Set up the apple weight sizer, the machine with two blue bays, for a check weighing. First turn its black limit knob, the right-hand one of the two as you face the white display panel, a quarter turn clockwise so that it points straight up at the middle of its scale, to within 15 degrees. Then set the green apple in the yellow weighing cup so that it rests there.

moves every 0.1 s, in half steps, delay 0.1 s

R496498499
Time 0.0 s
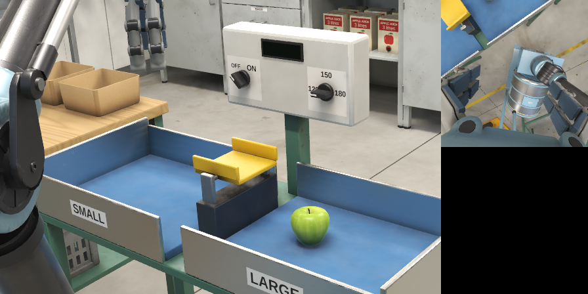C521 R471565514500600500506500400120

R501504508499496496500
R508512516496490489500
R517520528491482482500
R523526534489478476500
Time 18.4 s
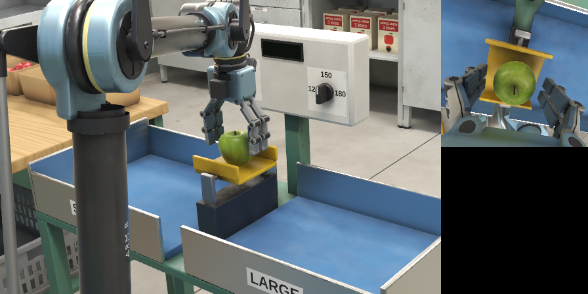C521 R500630595500600499575500433103

R485402488
R474406475
R467422469
R469442467
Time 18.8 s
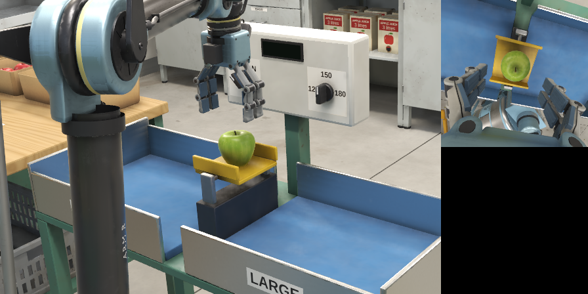C521 R498614594500600499575500433102

R477466477
R488484490
hold
hold
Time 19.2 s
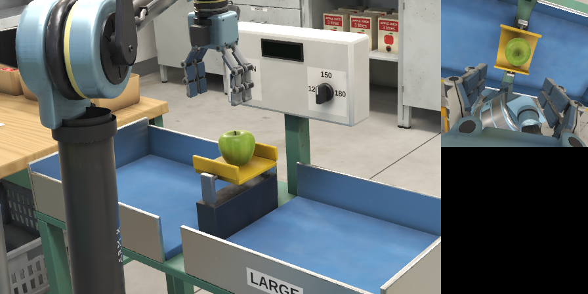C521 R493603588500600500575500434102

hold
hold
hold
hold
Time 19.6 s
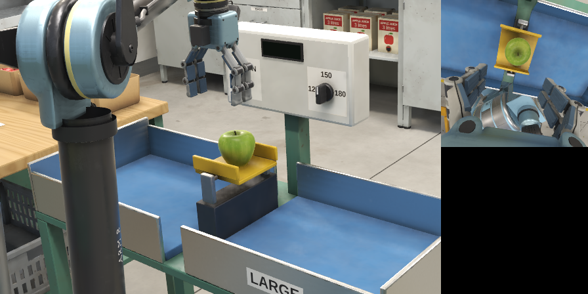C521 R493603588500600499575500433102

hold
hold
hold
hold
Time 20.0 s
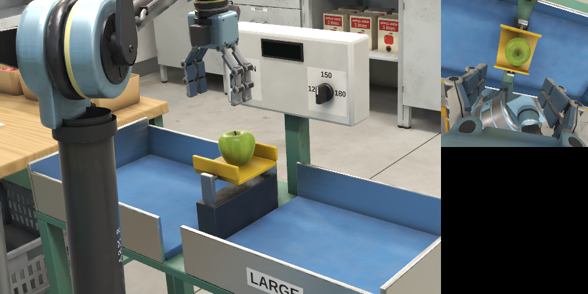C521 R493603588500600499575500433102

done
